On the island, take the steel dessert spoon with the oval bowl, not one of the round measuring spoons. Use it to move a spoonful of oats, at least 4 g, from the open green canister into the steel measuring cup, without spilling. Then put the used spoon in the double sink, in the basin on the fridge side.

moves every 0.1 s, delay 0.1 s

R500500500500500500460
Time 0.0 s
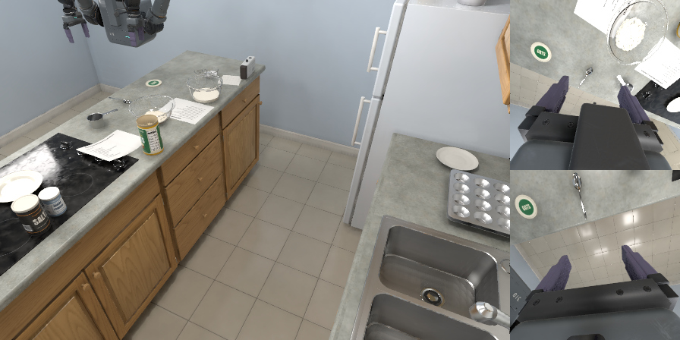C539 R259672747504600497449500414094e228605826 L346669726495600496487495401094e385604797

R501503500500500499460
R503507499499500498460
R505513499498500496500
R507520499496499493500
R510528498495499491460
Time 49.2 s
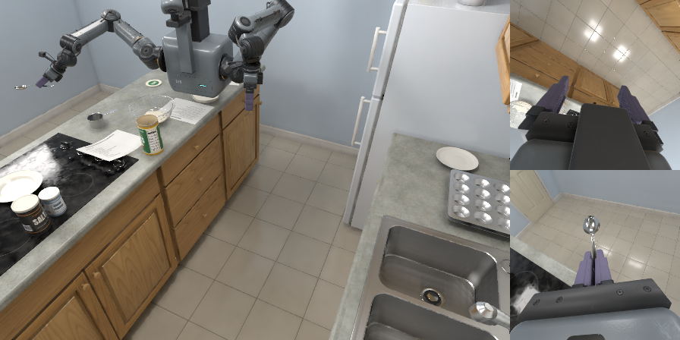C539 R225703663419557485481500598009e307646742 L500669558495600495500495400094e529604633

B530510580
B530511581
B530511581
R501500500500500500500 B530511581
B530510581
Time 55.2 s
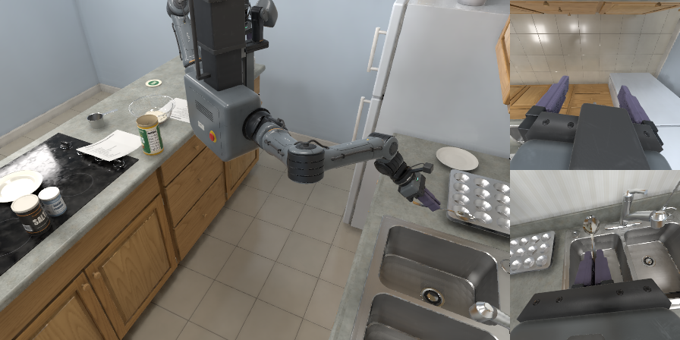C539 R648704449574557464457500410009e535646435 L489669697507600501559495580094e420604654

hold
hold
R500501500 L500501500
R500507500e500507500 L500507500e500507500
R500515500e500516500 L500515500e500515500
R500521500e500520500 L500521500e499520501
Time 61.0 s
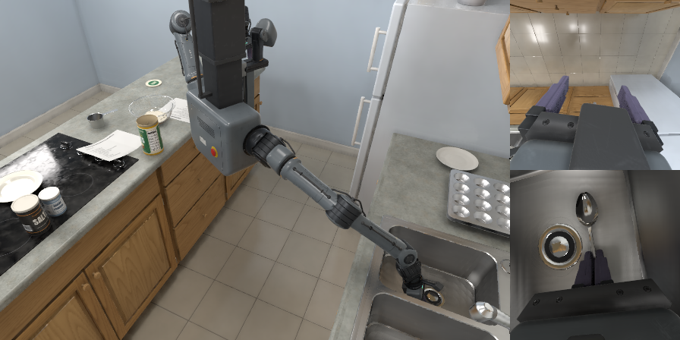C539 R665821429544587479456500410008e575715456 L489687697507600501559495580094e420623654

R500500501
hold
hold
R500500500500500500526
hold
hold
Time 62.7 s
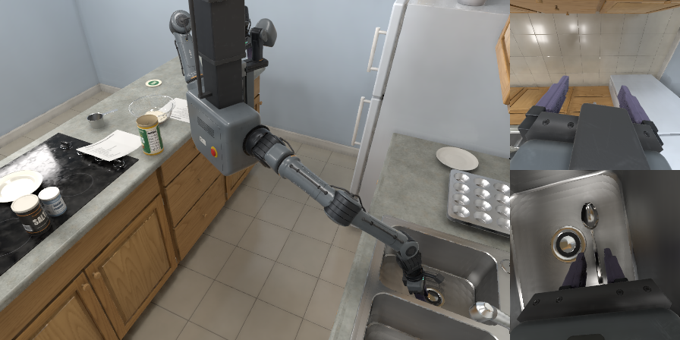C539 R663808431544587478456500410034e572705450 L489687698507600501559495580094e420623654

R489449506498500497500
R487450507498500494500
R484451507497500492500
R483451508495500490500
R483451509495500489500e469465490
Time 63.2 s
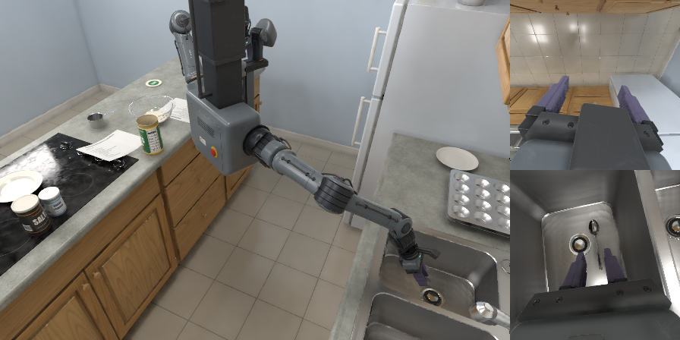C539 R654777435555579472456500410034e557677440 L489687697507600501559495580094e420623654

R483452509495500489500
R484456508495500490500
R486463507496500491500
R491474505498500494500
R495484503499500496500
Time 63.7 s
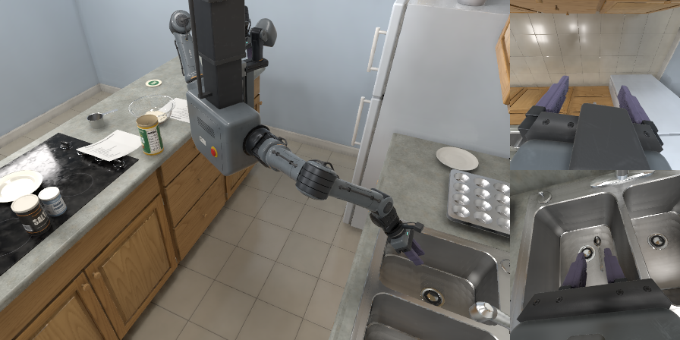C539 R646755439567566467456500410034e543663438 L489687697507600501559495580094e420623654

R498492501499500498500
hold
hold
hold
hold
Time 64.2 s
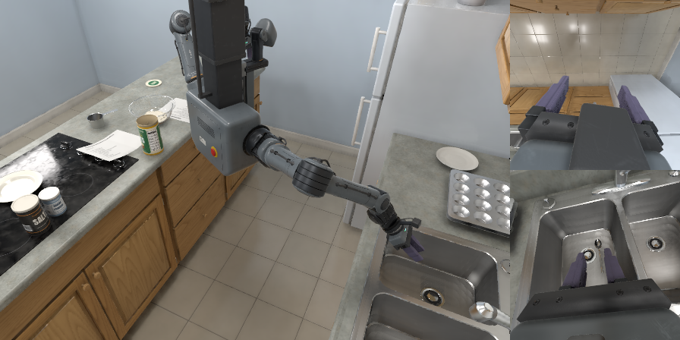C539 R646753439569564466456500410034e542662438 L489687697507600501559495580094e420623654

hold
hold
hold
hold
hold
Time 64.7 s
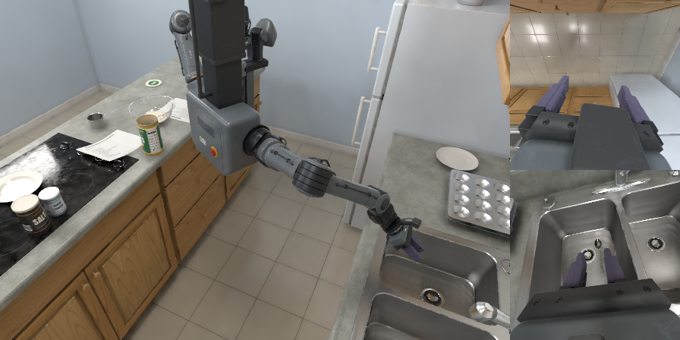C539 R646753439569564466456500410034e542662438 L489687697507600501559495580094e420623654

done
